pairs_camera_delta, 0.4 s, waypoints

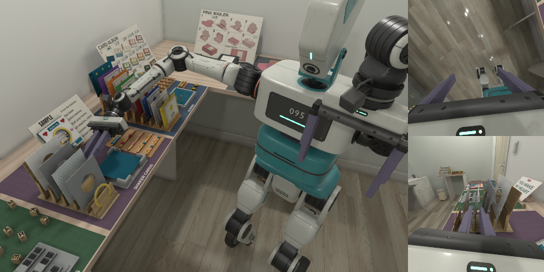R -380 72 906, -26 77 -58, -94 -6 34, 20. L 261 71 550, -4 78 62, -76 -43 49, 128. Base. Camera 1603, 4 -78 -62

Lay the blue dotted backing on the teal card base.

R: position x=-1 y=+2 z=-3 rotation rx=+0.0 ry=+0.1 rz=+0.0 grip=-20 | L: position x=+0 y=-1 z=+0 | base forward=+0 left=+0 turn_left=+0.0
